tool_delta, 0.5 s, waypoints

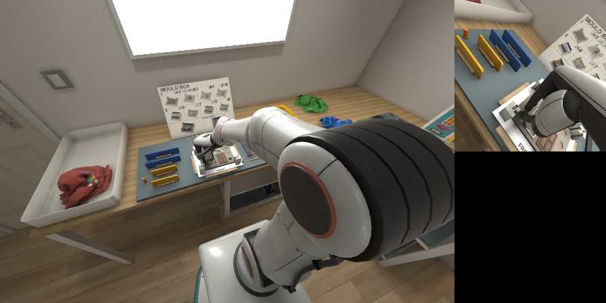R -103 601 490, 1 100 -1, -67 1 74, 0, tips 22 50 176, 23 81 178, 9 63 91, -14 60 82, -31 59 74. Base. Camera 669, 0 73 68, 100 0 0

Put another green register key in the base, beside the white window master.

R500502508501501500499t500505499i500496498m500500500r500500500l501500500 B500500500
